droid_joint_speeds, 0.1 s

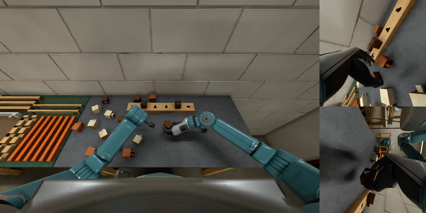R joints 25 36 -50 97 89 -47 -125, 398 -57 70, 57 47 -67, -64 77 0, 34, tips 16 21 124, 21 70 125, 4 70 125. L joints 16 8 -37 106 -24 -93 25, 441 154 95, -1 39 -92, -100 0 1, 60, tips 15 -10 125, 21 -84 126, 4 -84 125. Torso joints 432. Base. Camera 107 0 641, 61 0 -79, 0 -100 0

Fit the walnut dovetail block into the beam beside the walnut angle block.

[0.05, 0.18, -0.04, 0.57, -1.32, 0.06, 2.37, 0.80, 0.000, 0.000, 0.000, 0.000, 0.000, 0.000, 0.000, 0.000, 0.000, 0.11, -0.30, 0.44, -0.30, -0.22, -0.34, 0.61, 0.38, 0.000, 0.000, 0.000, 0.000, 0.000, 0.000, 0.000, 0.000, 0.000, 0.000, 0.000, 0.000, 0.00]
